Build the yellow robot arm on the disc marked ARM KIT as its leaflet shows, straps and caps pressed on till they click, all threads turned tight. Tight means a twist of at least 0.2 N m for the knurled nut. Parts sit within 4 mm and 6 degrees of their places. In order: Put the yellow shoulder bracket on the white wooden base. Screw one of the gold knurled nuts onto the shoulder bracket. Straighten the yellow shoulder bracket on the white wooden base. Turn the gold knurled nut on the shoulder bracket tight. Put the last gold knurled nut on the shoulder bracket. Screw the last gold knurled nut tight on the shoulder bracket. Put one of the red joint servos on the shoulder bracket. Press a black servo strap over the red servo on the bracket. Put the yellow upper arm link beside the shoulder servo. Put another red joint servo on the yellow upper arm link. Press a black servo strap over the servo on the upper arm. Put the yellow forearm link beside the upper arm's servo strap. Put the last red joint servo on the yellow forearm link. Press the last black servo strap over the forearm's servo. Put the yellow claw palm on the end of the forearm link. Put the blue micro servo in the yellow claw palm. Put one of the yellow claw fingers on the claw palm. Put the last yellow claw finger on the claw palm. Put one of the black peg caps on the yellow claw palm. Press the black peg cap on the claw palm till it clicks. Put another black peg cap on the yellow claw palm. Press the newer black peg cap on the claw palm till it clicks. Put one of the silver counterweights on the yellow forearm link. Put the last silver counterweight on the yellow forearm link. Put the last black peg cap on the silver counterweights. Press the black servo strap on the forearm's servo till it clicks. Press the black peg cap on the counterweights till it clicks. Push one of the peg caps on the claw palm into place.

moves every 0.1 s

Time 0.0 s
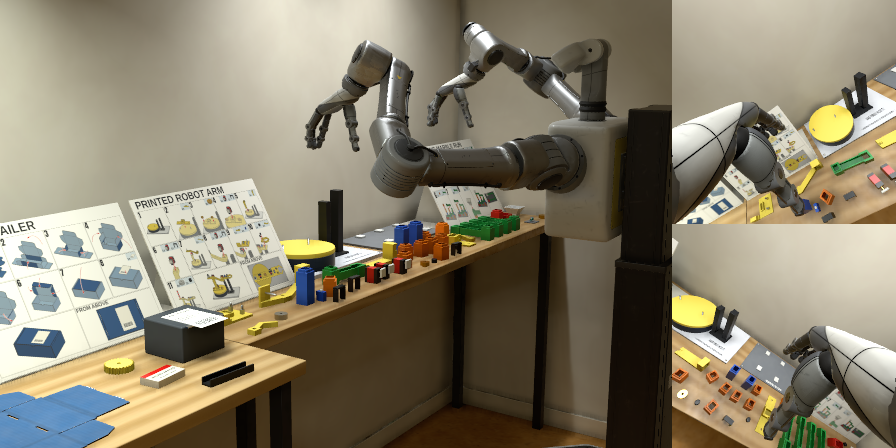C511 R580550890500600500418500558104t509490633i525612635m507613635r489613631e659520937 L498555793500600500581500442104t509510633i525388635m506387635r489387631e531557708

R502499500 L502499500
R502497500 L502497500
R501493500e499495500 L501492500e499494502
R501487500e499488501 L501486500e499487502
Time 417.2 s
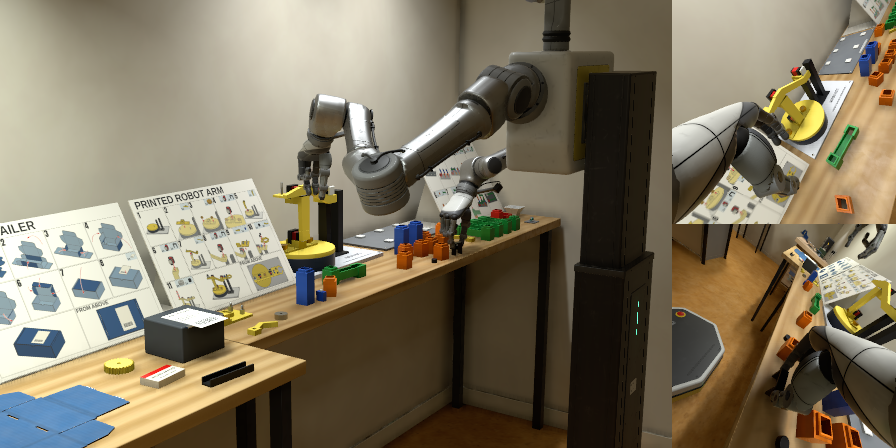C511 R586639889499600500431500427017t515527634i517572635m507547577r489543569e678552930 L486584795500600500538500407058t513487634i526412635m507412635r489457571e520564692

R500498499t502522494i503479494m500500497r500500497
R500491499t502522494m500500497r500500497
R499482499t502521494m500500497r500500497
R490473497t502522494m500500497r500501497
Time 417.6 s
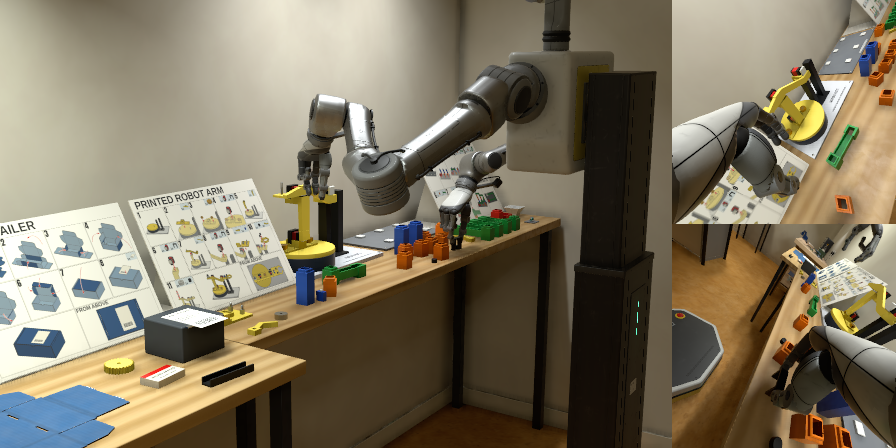C511 R585634889499600500431500428016t515527634i517572636m507547573r489543565e679550931 L486584795500600500538500407058t513487634i526412635m507412635r489457571e520564692

R478467495t502522494i502479493m500500497r500501497
R464464493499499499500t502521494m500500497r500501497
R454463491500498499500t502522494m500500497
R448465490500498500500t502522494m500501497r500501498
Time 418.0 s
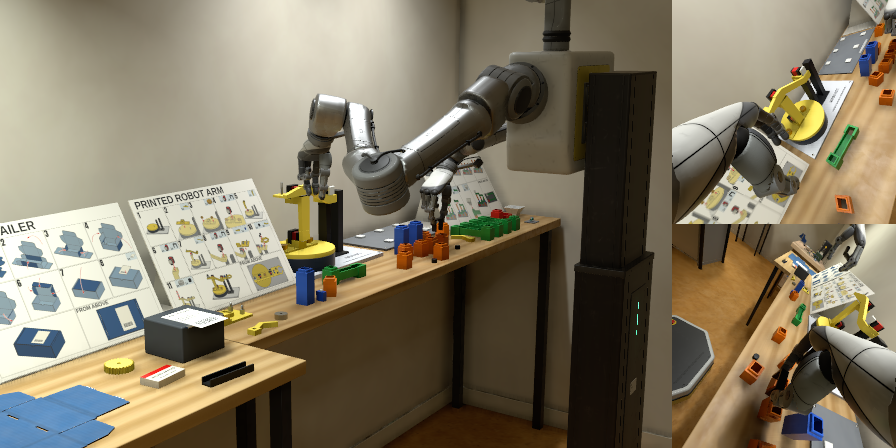C511 R568618886500600500432500426017t515527634i516572635m507547569r489545561e666547934 L486584795500600500538500407058t513487634i526412635m507412635r489457571e520564692

R446466489500498500500t502522494r500502499
R446467489500498500500t502522494m500501499
R447467489500498500500t502522494
R447467489500498501500t502522494e444489494
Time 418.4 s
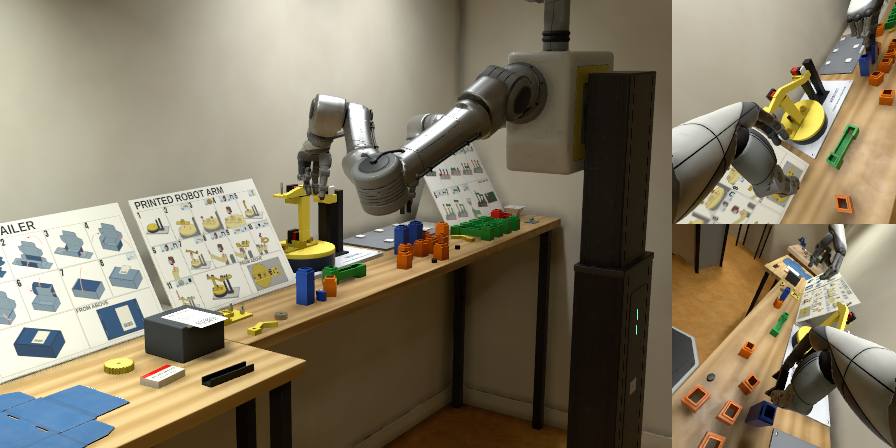C511 R544604882501600500435500424017t515527634i516572635m507548568r489547561e643546933 L486584795500600500538500407058t513487634i526412635m507412635r489457571e520564692

R446467489500498501500t502522494
R446467489t502522494
R447467489501498500500t502522494
R447466490501498501500t502522494
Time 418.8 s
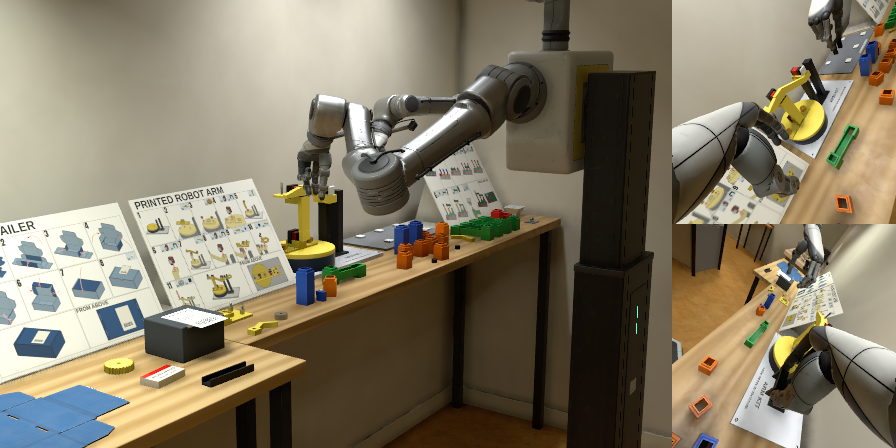C511 R520591877501600500437501422017t515527634i516572635m507548568r489547561e619540929 L485585794500600500538500407058t513487634i526412635m507412635r489457571e520564692

R447467490500498501500t502522494
R449470490t502522494
R451473490501499501500t502522494
R457482492501499501500t501522494
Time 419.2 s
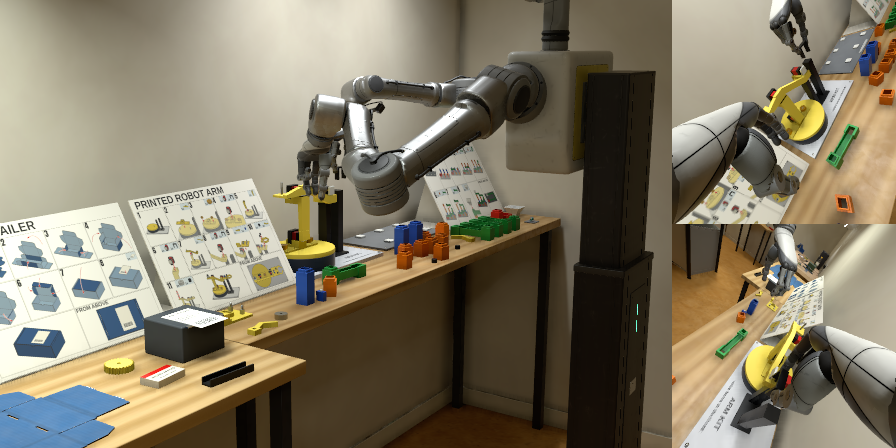C511 R497578873501600500439501421017t515527634i516572635m507548568r489547561e597533917 L485585794500600500538500407058t513487634i526412635m507412635r489457571e520564692

R464492493501499501500t501522494
R473501496t501522494
R483506498t501522494
R493509500t501522494
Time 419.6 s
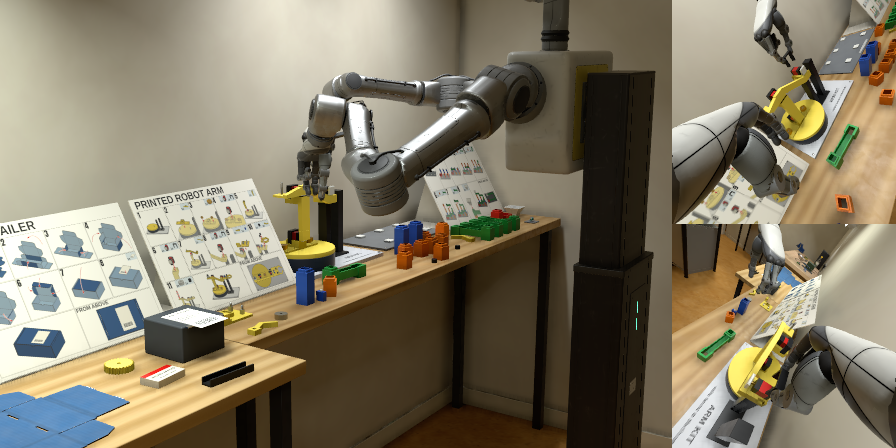C511 R486579871501600500440501420017t515527634i516572635m507548568r489547561e586531907 L485585794500600500538500407058t513487634i526412635m507412635r489457571e520564692

R499509501500500501500t501522494
R502507501t501522494
R502504500t501522494
R502503500t501522494
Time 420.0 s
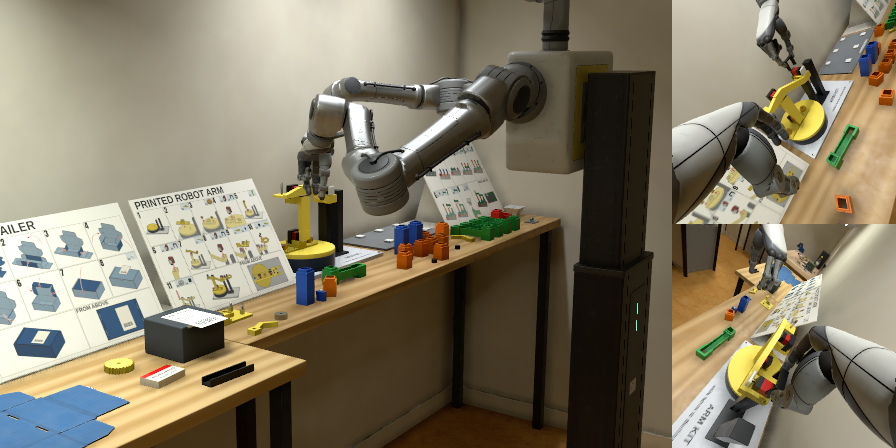C511 R486582871501600500440501420017t515527634i516572635m507548568r489547561e585533906 L486584794500600500538500407058t513487634i526412635m507412635r489457571e520564692

Rt501522494
Rt501522494
Rt501522494
Rt501522494
Rt501522494
Rt501522494
Rt501522494
Rt501522494
R503499501t501522494
